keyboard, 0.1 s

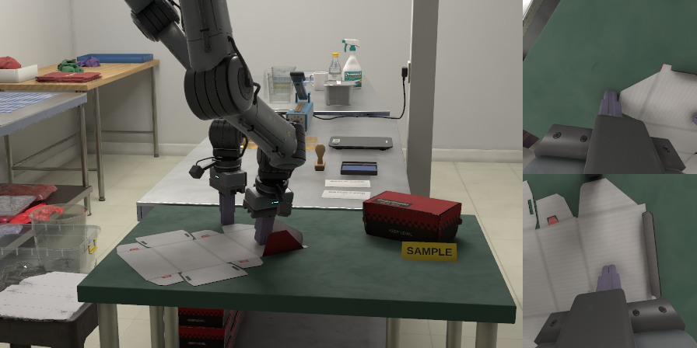R -4 534 1565, -16 95 28, 87 0 49, 0. L -87 538 1717, -1 100 3, 49 3 -87, 0. Base. Camera 551, 0 24 97, 100 1 0

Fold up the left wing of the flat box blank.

R> z5 L> d1 s2
